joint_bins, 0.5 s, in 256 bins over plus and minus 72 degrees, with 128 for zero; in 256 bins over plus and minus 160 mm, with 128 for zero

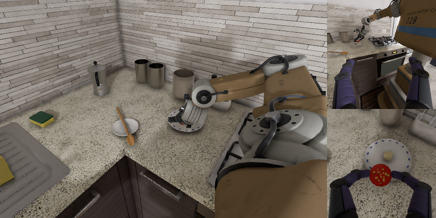R joints 56 89 -78 115 -54 -54 -112, 346 -623 71, 43 -56 -71, -79 -61 0, 43, tips 0 -32 131, 0 28 130. L joints 64 30 -58 70 -84 54 108, 341 75 211, -45 -88 -13, -89 44 7, 126, tips 0 75 146, 0 -74 147. Torso joints 580. Camera 67 -74 566, 47 -67 -58, -82 -58 0

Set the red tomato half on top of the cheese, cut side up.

129 128 130 117 127 133 128 56 128 128 128 128 128 128 128 128 128 128 128 128 128 255 128 128 128 128 128 128 128
